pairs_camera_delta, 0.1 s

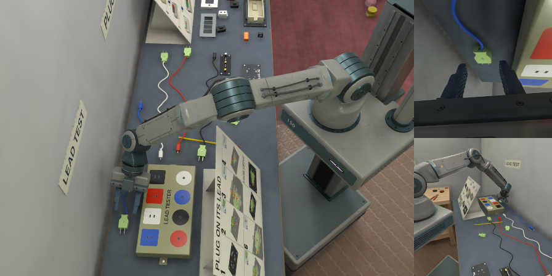R -252 216 1275, -20 94 29, 98 20 4, 47. Base. Camera 1238, -1 -54 -84

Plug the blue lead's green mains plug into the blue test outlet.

position x=-2 y=+4 z=+3 grip=-3 | base forward=+0 left=+0 turn_left=+0.0
